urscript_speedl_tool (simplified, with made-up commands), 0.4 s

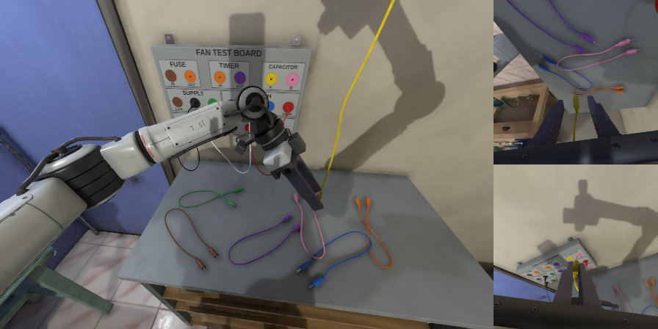R 183 -91 317, -14 58 80, 77 57 -28, 11. L 163 332 280, 61 75 -26, 26 11 96, 49. Base. Head 0 40. Camera 504, 0 64 77, 100 0 0

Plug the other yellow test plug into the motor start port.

right: speedl(in_tool([0.000, 0.000, 0.000, 0.00, 0.00, 0.00]), a=5)
right: rq_move(255)
left: speedl(in_tool([0.000, -0.001, 0.001, 0.00, 0.00, 0.00]), a=5)
left: rq_move(255)
set_base([0.000, 0.000, 0.000])
set_head([0.00, 0.00])
